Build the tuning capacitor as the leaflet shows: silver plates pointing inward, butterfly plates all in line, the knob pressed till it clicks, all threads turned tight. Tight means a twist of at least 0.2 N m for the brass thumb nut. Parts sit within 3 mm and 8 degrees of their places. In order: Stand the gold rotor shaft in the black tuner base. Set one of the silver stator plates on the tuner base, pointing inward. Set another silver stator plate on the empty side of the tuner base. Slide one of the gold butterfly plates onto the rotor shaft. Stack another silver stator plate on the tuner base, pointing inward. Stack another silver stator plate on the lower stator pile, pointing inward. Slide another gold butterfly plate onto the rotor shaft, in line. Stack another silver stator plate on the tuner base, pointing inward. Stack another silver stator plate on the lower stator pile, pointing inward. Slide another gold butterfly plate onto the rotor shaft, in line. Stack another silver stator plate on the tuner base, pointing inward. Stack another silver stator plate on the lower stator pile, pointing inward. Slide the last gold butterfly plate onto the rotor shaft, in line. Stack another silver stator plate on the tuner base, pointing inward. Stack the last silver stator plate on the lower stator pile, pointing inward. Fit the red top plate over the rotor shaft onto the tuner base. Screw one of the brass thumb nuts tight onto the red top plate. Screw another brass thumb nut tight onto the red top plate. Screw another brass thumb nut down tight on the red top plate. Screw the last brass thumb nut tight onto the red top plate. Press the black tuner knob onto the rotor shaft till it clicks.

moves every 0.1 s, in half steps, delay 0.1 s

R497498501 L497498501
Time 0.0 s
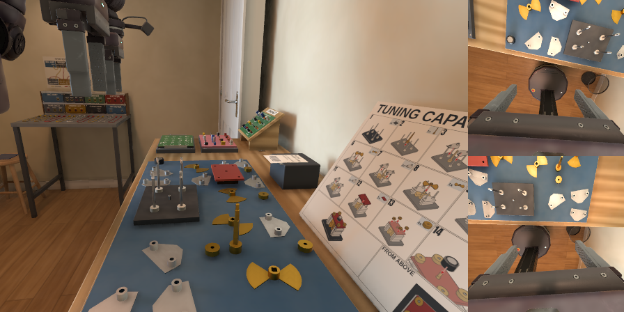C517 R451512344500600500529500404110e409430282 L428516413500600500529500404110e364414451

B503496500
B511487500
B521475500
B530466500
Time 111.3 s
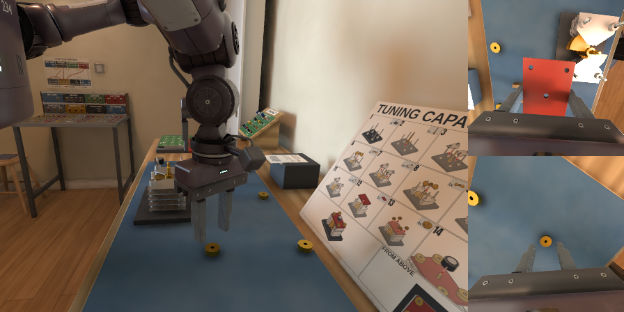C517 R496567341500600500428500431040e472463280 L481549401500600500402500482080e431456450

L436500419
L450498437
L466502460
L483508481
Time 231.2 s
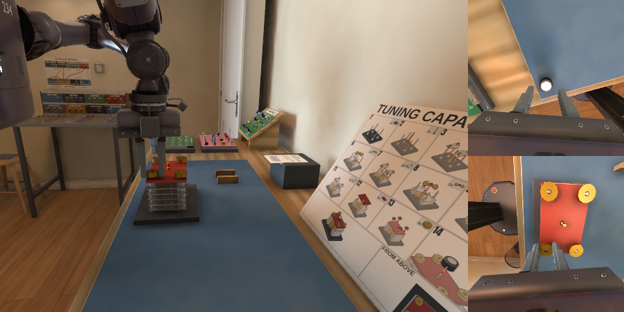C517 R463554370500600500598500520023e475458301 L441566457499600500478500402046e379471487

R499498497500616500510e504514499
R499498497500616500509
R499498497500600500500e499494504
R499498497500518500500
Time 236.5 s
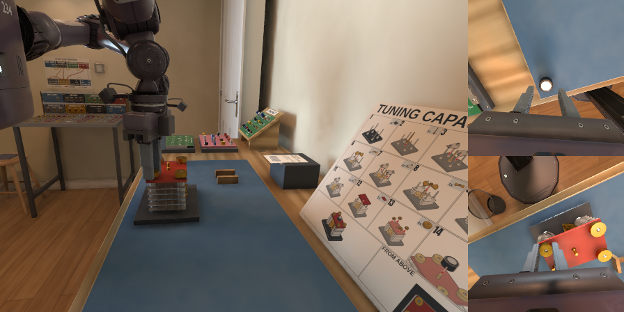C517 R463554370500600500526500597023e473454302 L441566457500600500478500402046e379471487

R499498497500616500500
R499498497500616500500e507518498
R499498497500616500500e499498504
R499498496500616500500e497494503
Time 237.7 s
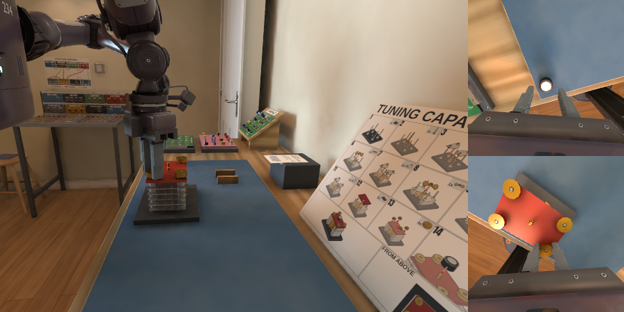C517 R463554370500600500581500442026e474457301 L441566457499600500478500402046e379471487

R499498497500384500500
R499498497500384500500
R499498497500384500500
R499500497500384500500
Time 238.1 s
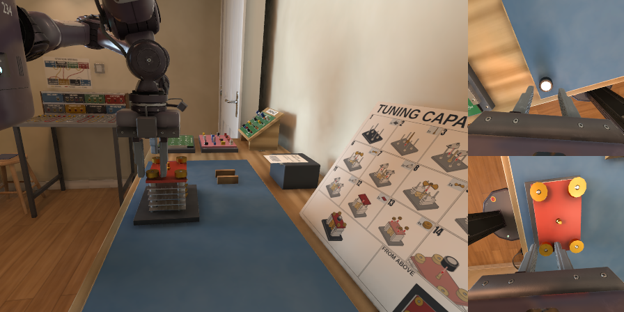C517 R463554370500600500593500537032e472452303 L441566457499600500478500402046e379471487

R499498497500384500500e490478511
R497498497500384500500
R497498497501384498500
R499500497500384500500e487476512
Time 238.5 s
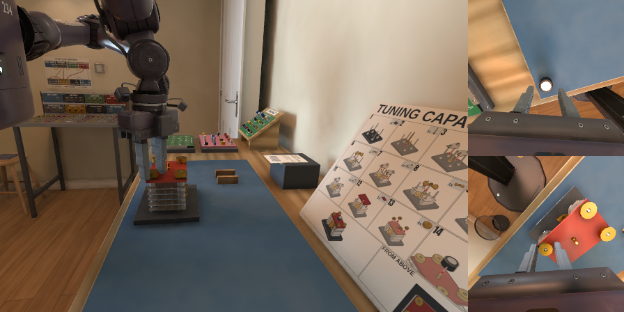C517 R463554370500600500540500592032e470448304 L441566457499600500478500402046e379471487

R499500497500384500500
R499498497502386501500e483474511
R499498497500386500500
R499498497500384500500
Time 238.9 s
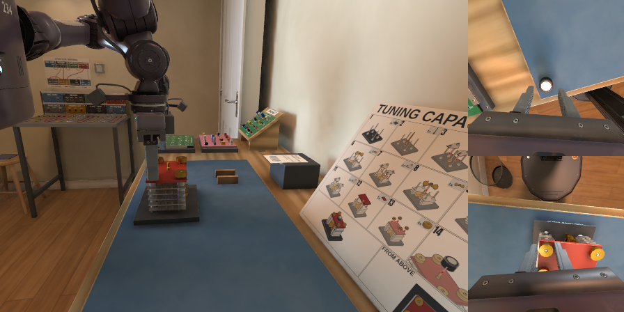C517 R463554370500600500455500589032e467443306 L441566457499600500478500402046e379471487

R499500497500384500500e483478513
R499498497502384501500
R499498497500384500500
R499500497500386500500e480476520
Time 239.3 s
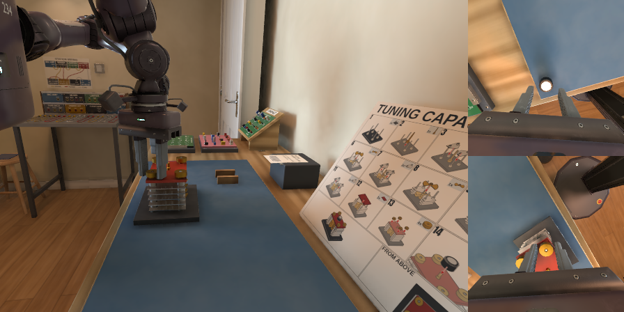C517 R463554370500600500402500521032e463438309 L441566457499600500478500402046e379471487

R499500497500384500500
R499498497500384500500e493492508
R499498497500384500500e505506498
R499500497502386501468
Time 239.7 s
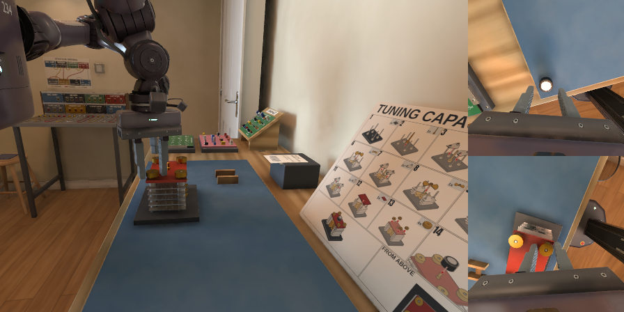C517 R463554370500600500422500438032e459433312 L441566457500600500478500402046e379471487

R499500497500386500500e501502503
R497498497500392500500
R499498497500434500500
R499500497500478500500
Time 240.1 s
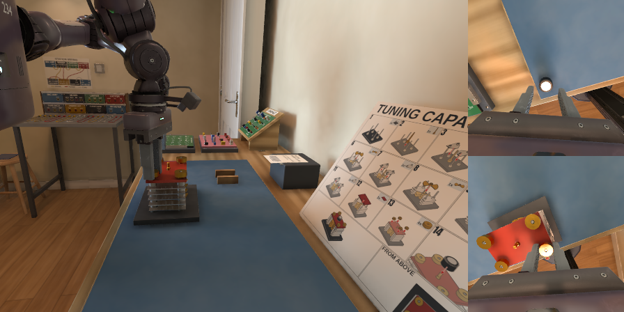C517 R463554370500600500496500400025e459433312 L441566457499600500478500402046e379471487

R499500497500496500500
hold
hold
hold
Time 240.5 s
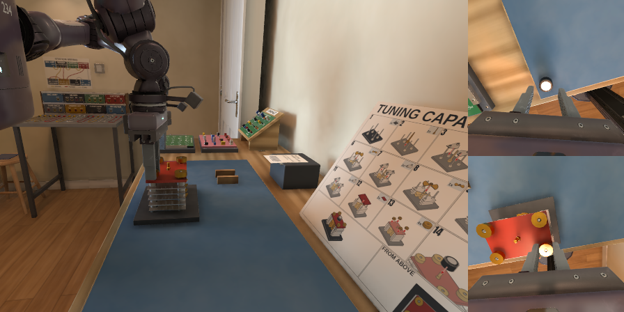C517 R463554370500600500507500400025e458433312 L441566457500600500478500402046e379471487

R499500497500550500500
R499500497500600500500
R499500497500614500500
R499500497500616500500e520524490
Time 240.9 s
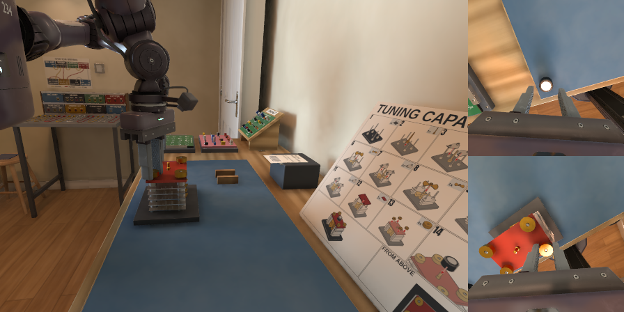C517 R463554370500600500460500408025e461435311 L441566457499600500478500402046e379471487

R499500497500616500500
R499500497500616500500
R499500497500616500500
R499500497500616500500e517524493
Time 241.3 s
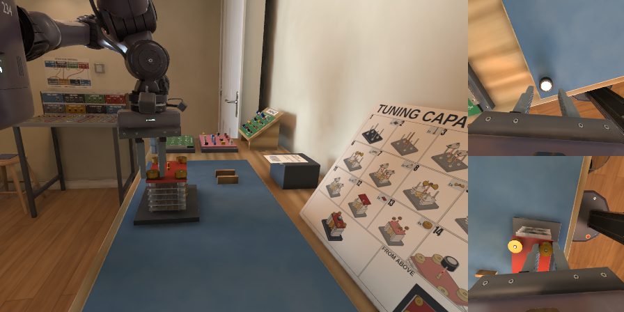C517 R463554370500600500404500473025e465441307 L441566457499600500478500402046e379471487

R499500497500616500500
R499500497500616500500
R499500497500616500500e513524494
R499500497500616500500
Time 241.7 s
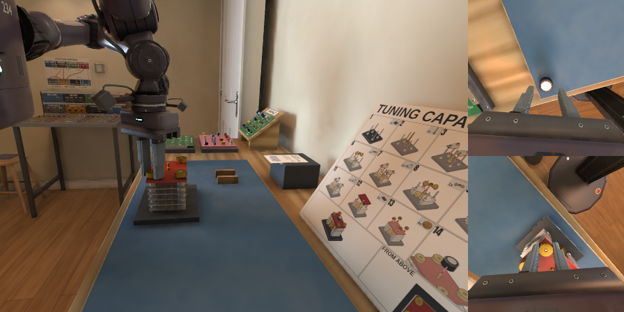C517 R463554370500600500418500558025e469446305 L441566457499600500478500402046e379471487

R499500497500616500500
R499500497500616500500e512524496
R499500497500616500500
R499500497500614500500
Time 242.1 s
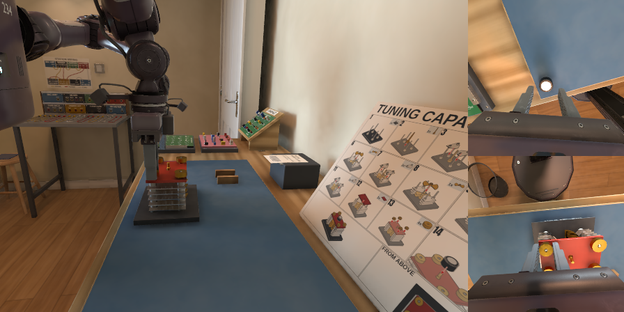C517 R463554370500600500493500600025e472451303 L441566457499600500478500402046e379471487

R499500497500614500500e510522497
R499500497500616500500
R499500497500616500500
R499500497500616500500e504510499
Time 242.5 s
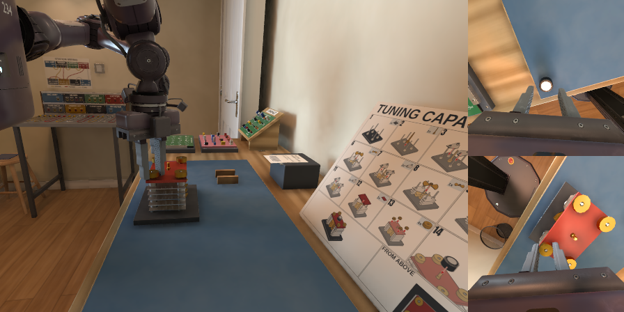C517 R463554370500600500580500560025e475458301 L441566457499600500478500402046e379471487

R499500497500616500500e498494506
R499500497500616500500
R499500497500616500500e504510501
R499500497500616500510e498494506
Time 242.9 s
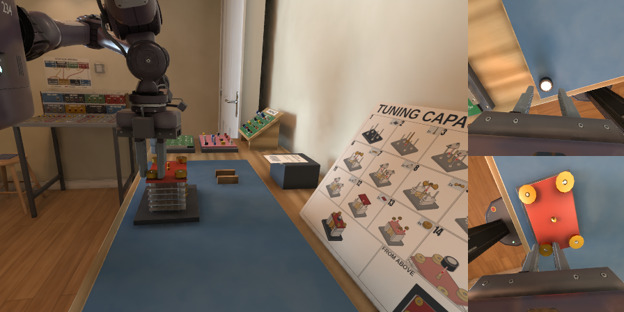C517 R463554370500600500599500487025e475458301 L441566457499600500478500402046e379471487

R499500497500616500507
R499500497500600500500e504510501
R499498497500518500500
R497498497500430500500
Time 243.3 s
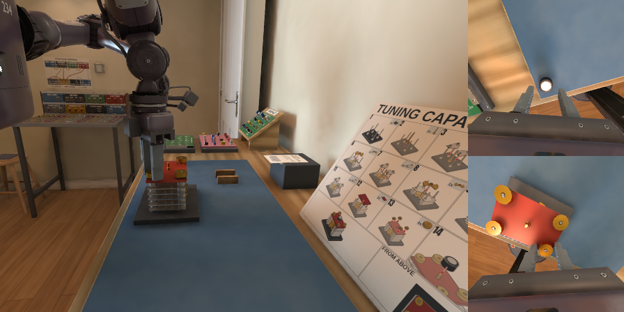C517 R463554370500600500565500424035e475459301 L441566457499600500478500402046e379471487

R497498497500390500500e491480507
R499498497500384500500
R499498497500384500500
R499500497500384500500e490476509
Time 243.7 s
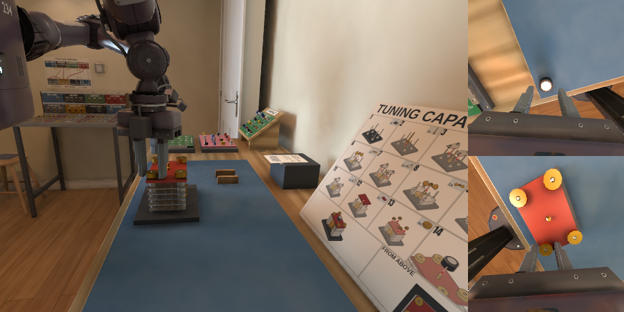C517 R463554370500600500600500494032e473455302 L441566457499600500478500402046e379471487

R498500499500384500500
R499498497500384500500
R499498497500384500500e488476509
R499498497500384500500
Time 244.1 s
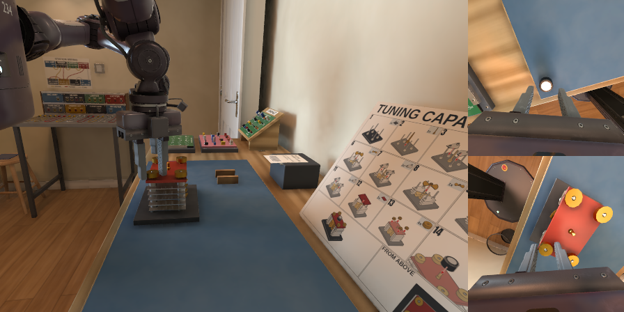C517 R463554370500600500568500573032e471450304 L441566457499600500478500402046e379471487

R497500497500384500500e487476512
R497500497502384501500
R499498497502384501500e485478512
R499498497500386500500
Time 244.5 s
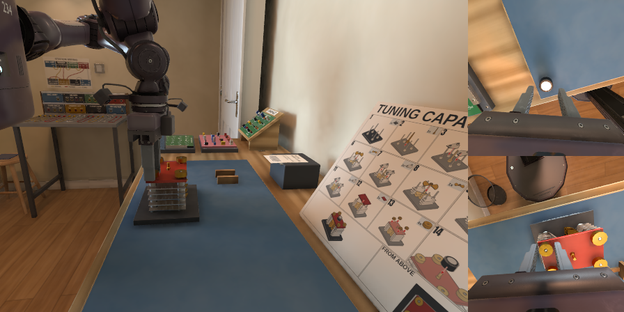C517 R463554370500600500475500597032e467443306 L441566457499600500478500402046e379471487

R499498497500386500500e482476515
R499500497500384500500
R499498497502384501500
R499498497502384501500e479474516
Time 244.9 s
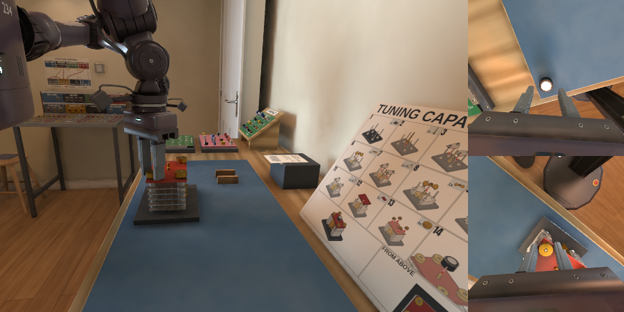C517 R463554370500600499415500552032e464439309 L441566457499600500478500402046e379471487

R499498497500384500500
R499500497500384500500
R499500497502384501500e496496505
R499498497500386500500e502502501
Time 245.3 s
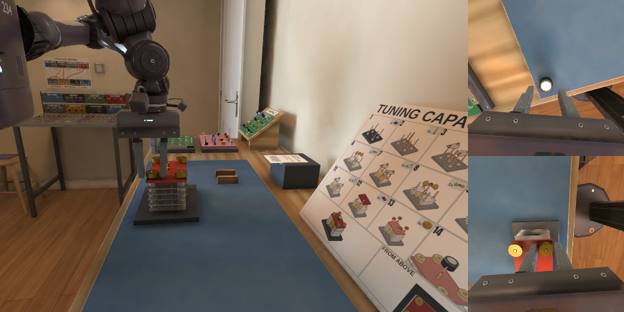C517 R463554370500600500406500466032e460434312 L441566457500600500478500402046e379471487

R499498497500386500500e502504501
R499500497500384500468e499500504
R499500497500384500500e501502503
R497500497500392500500
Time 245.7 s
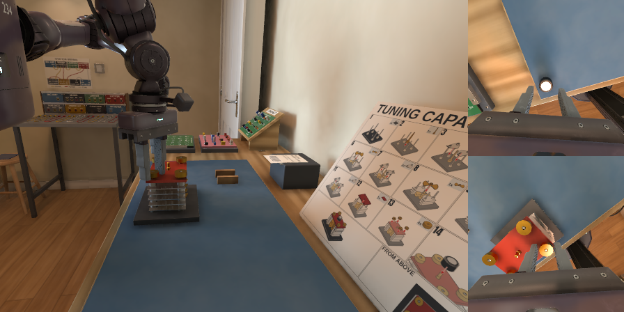C517 R463554370500600500466500406032e459434312 L441566457499600500478500402046e379471487

R499500497500434500500
R499498497500478500500
hold
R499498497500500500500
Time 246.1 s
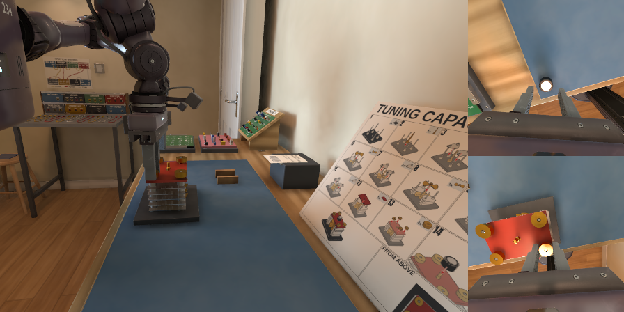C517 R463554370500600500506500400025e458433313 L441566457499600500478500402046e379471487

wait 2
R499498497500546500500
R499498497500594500500
R499498497500610500500
R499498497500610500500
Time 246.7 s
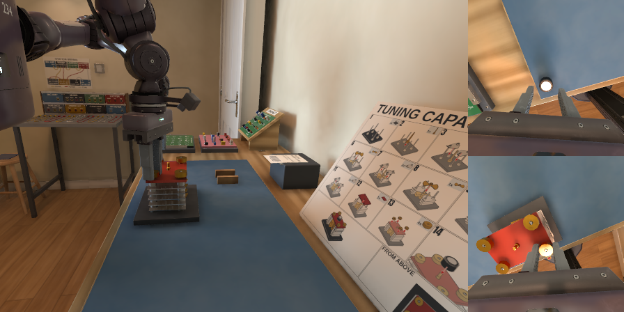C517 R463554370500600500462500408025e462437310 L441566457499600500478500402046e379471487

R499498497500610500500e519522490
R499498497500610500500
R499498497500610500500
R499498497500612500500e515522493
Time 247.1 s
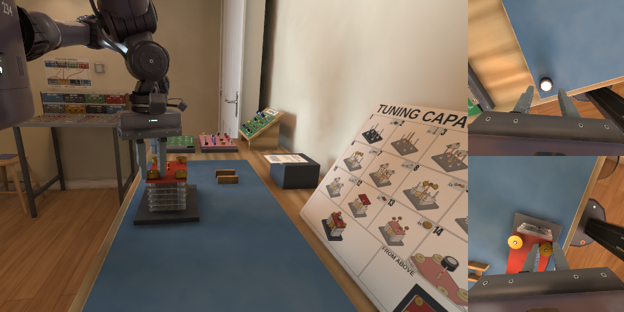C517 R463554370500600500410500457025e465440308 L441566457500600500478500402046e379471487

R499498497501612498500
R499498497501610498500
R499498497500610500500
R499498497500610500500e512522496
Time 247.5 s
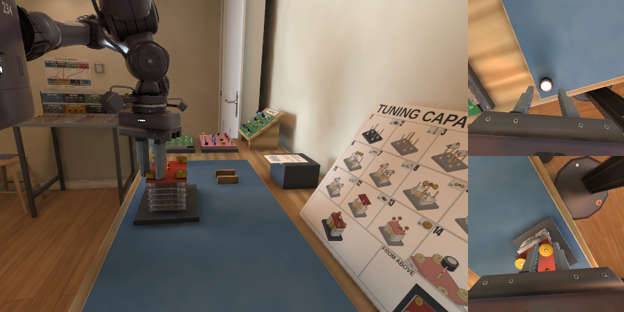C517 R463554370500600500408500540025e469446305 L441566457499600500478500402046e379471487

R499498497500610500500
R499498497500608500500
R499498497500590500500
R499498497500570500500e504510499
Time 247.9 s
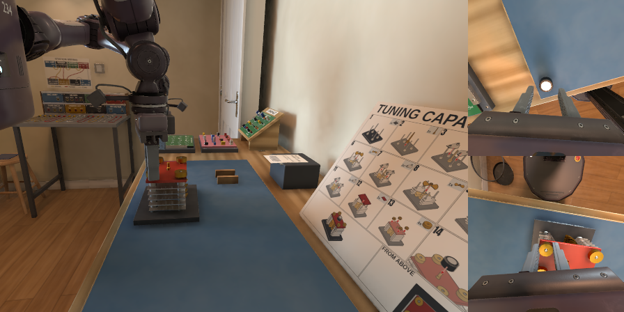C517 R463554370500600500468500595025e472451303 L441566457500600500478500402046e379471487

R499498497500560500500
R499498497500558500500
R499498497500558500500
R499498497500558500500
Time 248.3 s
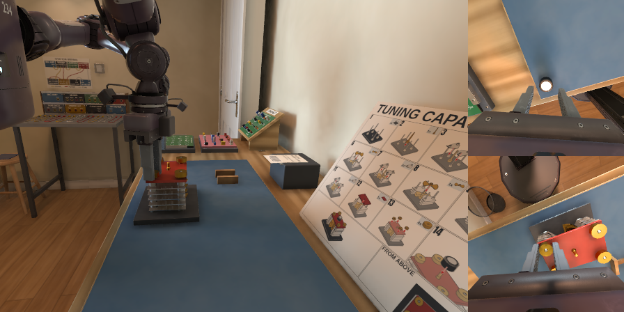C517 R463554370500600500517500598025e473454302 L441566457499600500478500402046e379471487

R499498497500560500500
R499498497500560500500e503508503
R499498497500558500500
R499498497500558500500
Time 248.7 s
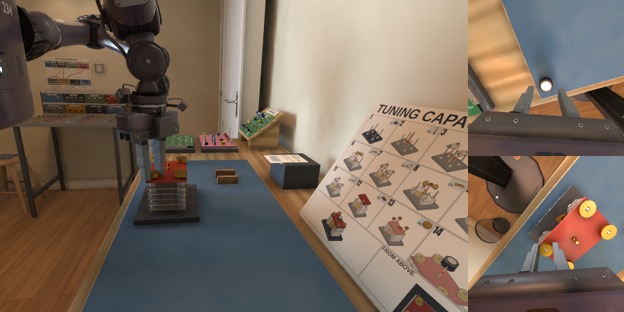C517 R463554370500600500559500581025e474456302 L441566457499600500478500402046e379471487

R499498497500560500500
R499498497500558500500
R499498497500544500500
R499498497500530500500e499498504
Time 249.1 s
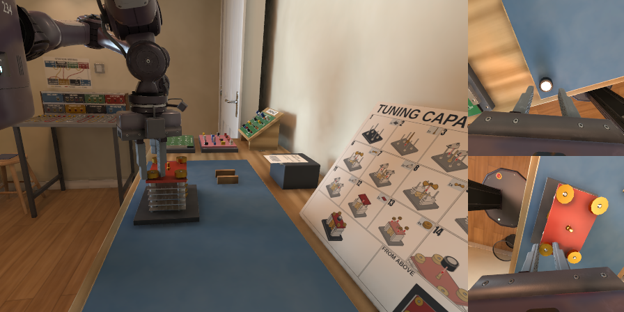C517 R463554370500600500587500549025e475459301 L441566457499600500478500402046e379471487

R498498499500522500500
R498498499500520500500
R498498499500518500500e497490503
R499498497500522500500e494482504
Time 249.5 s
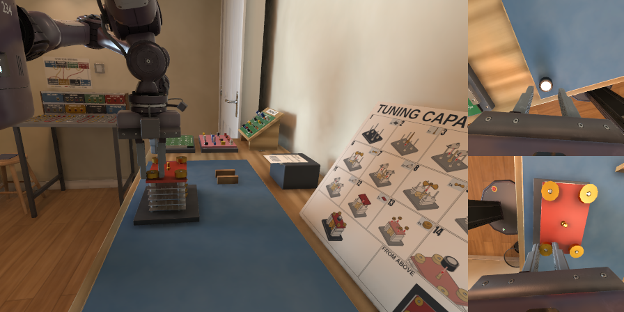C517 R463554370500600500595500530023e475459301 L441566457499600500478500402046e379471487

R499498497500538500500
R499498497500550500500
R499498497500488500500 L499498497
hold
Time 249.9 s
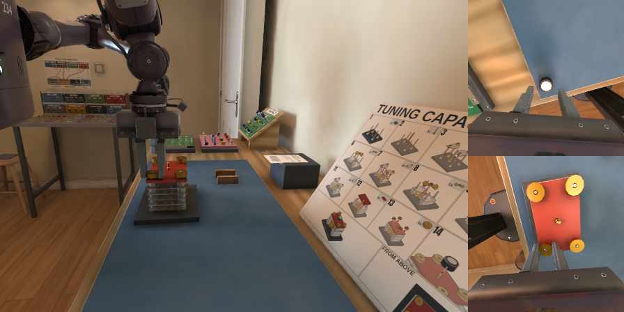C517 R463554370500600500600500507023e474458302 L441566457499600500478500402046e379471487

hold
hold
hold
R499498497500526500500e500500500
R499498496500550500500
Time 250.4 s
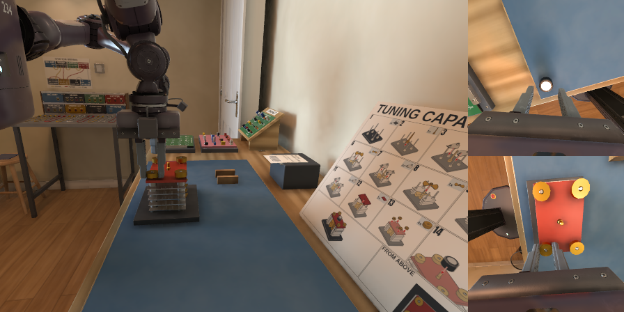C517 R463554370500600500598500520023e474458302 L441566457499600500478500402046e379471487

R499498496500540500500
hold
hold
L499522497
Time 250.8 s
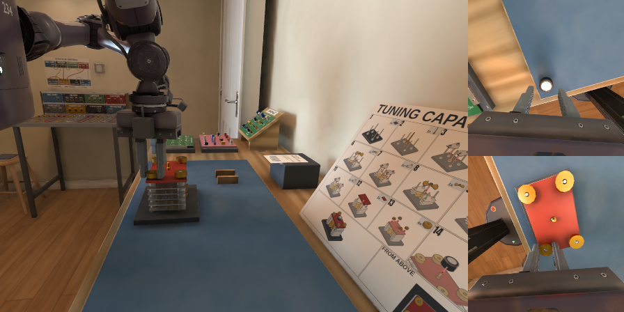C517 R463554370500600500600500497023e475458302 L441566457499600500478500402046e379471487

R499498497501504498500 L499544497e514522503
L499542497e511528504
L498530499
L497518497501502498500
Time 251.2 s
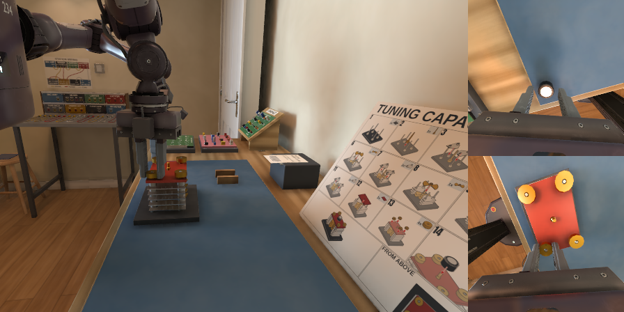C517 R463554370500600500600500497023e475458302 L441573457499600500478500402046e381475487

R499498497501504498515 L499508497501502498460e502510501
L499502497500500500460
L499498497500500500460
hold
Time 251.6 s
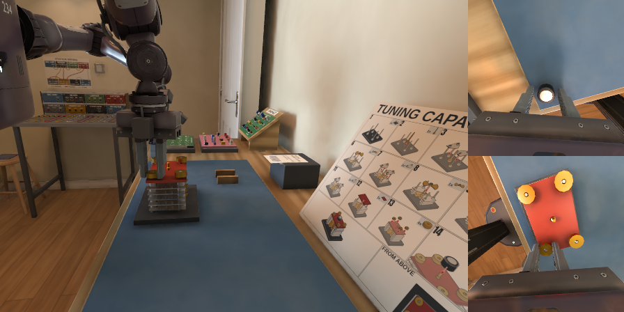C517 R463554370500600500600500496023e475458301 L441576457500600500477500403046e381477488

L498498499500500500460
L498498499500500500468
R499496497 L499496497
R499482496 L499480496
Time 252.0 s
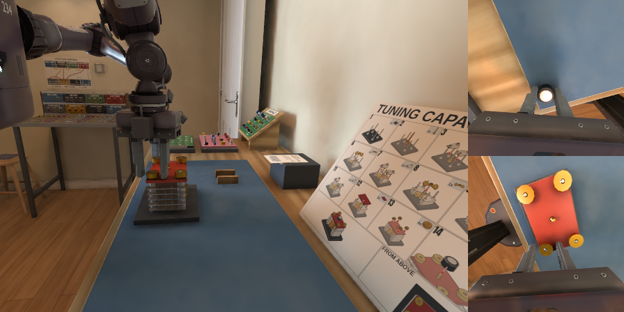C517 R463554370501600500600499495038e475458301 L441576457500600500477500403031e381477488

R502464490e486468486 L501460492
R511448470e475450463 L504428476500504500500
R522442446e474460437 L511404457500508500500
R535460419e475484415 L522398433500512500500e545442482
